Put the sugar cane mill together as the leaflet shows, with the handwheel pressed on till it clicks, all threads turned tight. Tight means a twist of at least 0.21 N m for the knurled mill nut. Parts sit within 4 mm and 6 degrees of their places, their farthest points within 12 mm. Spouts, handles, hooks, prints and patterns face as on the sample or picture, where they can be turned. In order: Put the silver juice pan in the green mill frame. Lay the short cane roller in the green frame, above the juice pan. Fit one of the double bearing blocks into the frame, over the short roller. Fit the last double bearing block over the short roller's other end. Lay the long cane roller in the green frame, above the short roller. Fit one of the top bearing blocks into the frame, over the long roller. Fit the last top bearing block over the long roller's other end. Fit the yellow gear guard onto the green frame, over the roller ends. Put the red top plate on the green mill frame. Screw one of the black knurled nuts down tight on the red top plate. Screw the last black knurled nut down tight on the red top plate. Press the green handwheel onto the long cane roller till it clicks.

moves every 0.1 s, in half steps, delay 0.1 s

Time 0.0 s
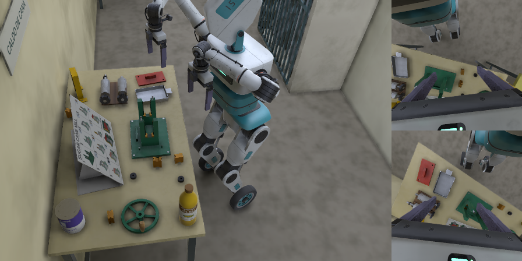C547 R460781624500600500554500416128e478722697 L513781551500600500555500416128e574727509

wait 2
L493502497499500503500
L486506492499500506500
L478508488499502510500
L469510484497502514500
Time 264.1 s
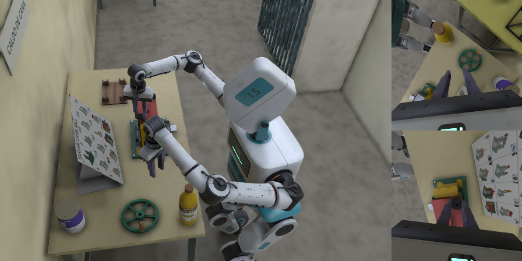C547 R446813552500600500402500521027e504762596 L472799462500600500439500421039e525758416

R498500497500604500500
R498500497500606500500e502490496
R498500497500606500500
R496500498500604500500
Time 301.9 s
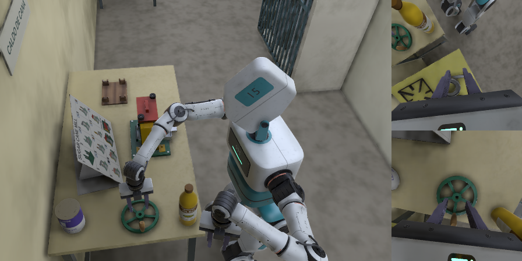C547 R452848448500600500597500526055e489768513 L529797385500600500598500480039e593759358

R500542500
R500536500
R500536500
R500530500
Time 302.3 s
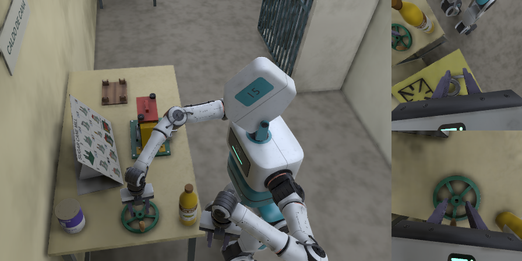C547 R452857449500600500597500526055e488773513 L529797385500600500598500480039e593759358

R500524500
R500512500
hold
R500504500500500500492
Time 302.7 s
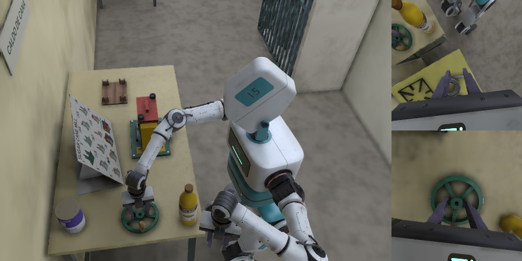C547 R452862449500600500597500526055e487776512 L529797385500600500598500480039e593759358

hold
hold
hold
hold
R500502500500500500492
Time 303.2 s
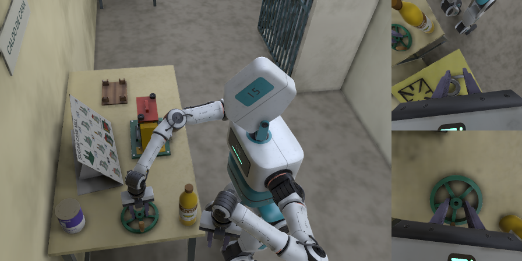C547 R452862449500600500597500526047e487776512 L529797385500600500598500480039e593759358

hold
R501504502500500500492
hold
hold
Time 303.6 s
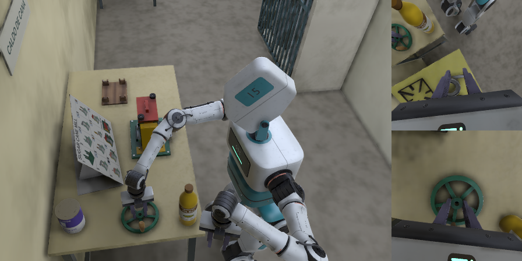C547 R452862449500600500597500526037e487776512 L529797385500600500598500480039e593759358

hold
R500502500500500500492
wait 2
R501492502
R501476502
R500450504497492499500
R501432509493482497500
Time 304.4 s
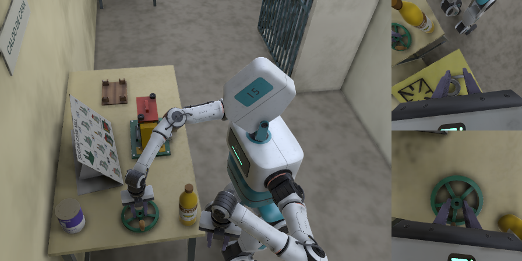C547 R452859449500600500596500526037e487775513 L529797385500600500598500480039e593759358

R502432515488474496500
R504444521484470493500
R505458523484466493500
R504466521485466495500
